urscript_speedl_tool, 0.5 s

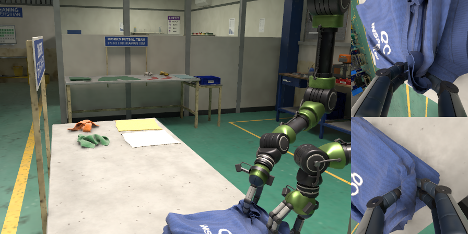R 242 544 994, -29 95 -10, 44 22 87, 4, tips 0 -10 143, 12 12 145, -12 9 147. L 286 537 839, -64 75 -17, 74 66 10, 3, tips 0 20 144, 12 -1 145, -12 1 146. Base. Camera 1441, 0 23 97, 100 -1 0

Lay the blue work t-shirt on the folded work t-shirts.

speedl(in_tool([-0.006, 0.007, 0.000, 0.00, 0.01, 0.01]), a=5) # right
rq_move(255) # right
set_thumb([0.000, 0.000, 0.000]) # right
set_index([0.000, 0.000, 0.000]) # right
set_middle([0.000, 0.000, 0.000]) # right
speedl(in_tool([0.001, 0.004, 0.001, -0.03, 0.00, 0.01]), a=5) # left
rq_move(254) # left
set_thumb([0.000, 0.000, 0.000]) # left
set_index([0.000, 0.000, 0.000]) # left
set_middle([0.000, 0.000, 0.000]) # left
set_base([0.000, 0.000, 0.000])
